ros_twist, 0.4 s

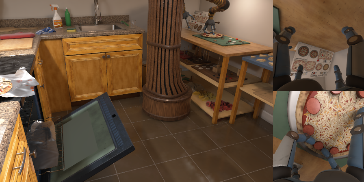R 791 3 829, 0 0 -100, -81 58 0, 37, tips 0 -28 163, 143 0 160, 0 28 163, -146 0 157. L 687 303 946, 58 10 -81, -68 60 -42, 195, tips 0 110 179, 110 0 179, 0 -110 179, -110 0 179. Base. Camera -1848 -1466 1353, 61 66 -43, 74 -68 0

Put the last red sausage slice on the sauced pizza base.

right_twist: {linear: {x: -0.008, y: -0.022, z: 0.053}, angular: {x: 0.00, y: 0.00, z: 0.04}}
right_gripper: {position: 0.040}
right_thumb: {thumb_x: 0.000, thumb_y: -0.008, thumb_z: 0.000}
right_index: {index_x: 0.000, index_y: 0.000, index_z: 0.000}
right_middle: {middle_x: 0.000, middle_y: 0.006, middle_z: 0.001}
right_ring: {ring_x: 0.000, ring_y: 0.000, ring_z: 0.000}
left_twist: {linear: {x: 0.000, y: 0.000, z: 0.000}, angular: {x: 0.00, y: 0.00, z: 0.00}}
left_gripper: {position: 0.195}
left_thumb: {thumb_x: 0.000, thumb_y: 0.000, thumb_z: 0.000}
left_index: {index_x: 0.000, index_y: 0.000, index_z: 0.000}
left_middle: {middle_x: 0.000, middle_y: 0.000, middle_z: 0.000}
left_ring: {ring_x: 0.000, ring_y: 0.000, ring_z: 0.000}
cmd_vel: {linear: {x: 0.000, y: 0.000}, angular: {z: 0.000}}
